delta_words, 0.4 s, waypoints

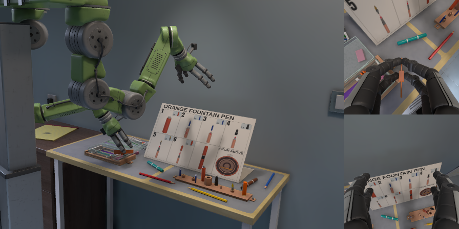R 113 201 1486, 49 70 51, 71 1 -70, 126, tips 18 -74 147, 18 74 147, -18 74 147, -18 -74 147. L -181 510 1470, 55 83 10, 22 -3 -97, 0, tips 18 7 146, 18 -6 146, -18 -12 147, -18 12 147. Base. Camera 598, 1 23 97, 100 -4 0

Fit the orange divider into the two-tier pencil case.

R right 0t500500500i500500500m500500500r500500500 L left 36 down 1 away 64 ccw 25t500498500i500503499m500507498r500493498 B500500500
